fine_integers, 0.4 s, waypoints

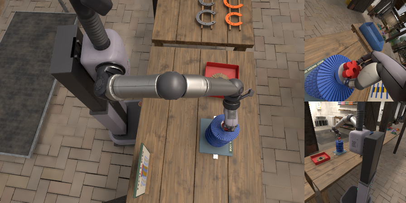R 562 -282 262, 1 0 -100, -2 -100 0, 26, tips 13 13 104, 12 65 105, 5 38 53, -9 36 47. Base. Camera 282 -510 1141, -6 38 -92, 100 -3 -8
56187,-28210,26201,-31393,366,-83,2615,1267,1293,10441,1180,6527,10510,549,3807,5278,-857,3624,4700,0,0,0

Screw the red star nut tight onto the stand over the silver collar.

56245,-26723,26224,-31385,208,-66,4948,1257,-260,10446,1340,8317,10503,550,3793,5797,-856,3411,5270,2,-19,-1
